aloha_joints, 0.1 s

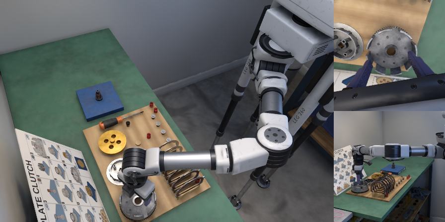R joints -52 97 101 83 82 80 128, 813 114 89, 0 0 -100, -38 93 0, 80. Torso joints 672. Base. Camera 932 410 933, -35 -52 -78, -87 49 7
[-0.907, 1.689, 1.756, 1.454, 1.429, 1.403, 2.231, 0.72, 0.672, 0.000, 0.000, 0.000]

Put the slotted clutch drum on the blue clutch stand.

[-0.914, 1.686, 1.760, 1.451, 1.434, 1.398, 2.241, 0.72, 0.672, 0.000, 0.000, 0.000]
